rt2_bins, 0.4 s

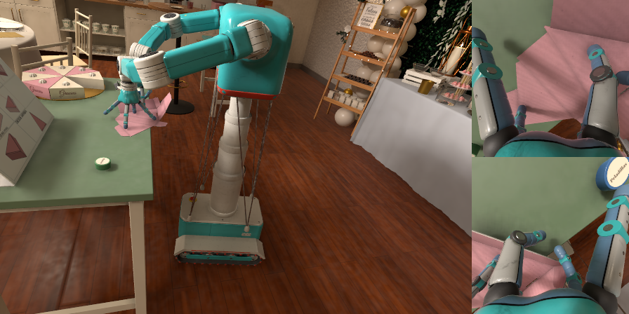R 454 -35 842, 9 -25 -96, -93 -36 0, 22, tips 0 -18 123, 95 0 109, 0 18 123, -96 0 108. L 459 132 812, 1 0 -100, 0 -100 0, 126, tips 0 72 124, 96 0 109, 0 -72 123, -96 0 109. Base. Camera 178 1215 1346, -14 -84 -52, -99 7 15

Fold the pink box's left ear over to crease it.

0 129 125 112 125 128 130 211 128 128 128 128 128 128 128 128 128 128 128 128 128 128 128 128 128 128 20 128 128 128 128 128 128 128 128 128 128 128 128 128 128 128
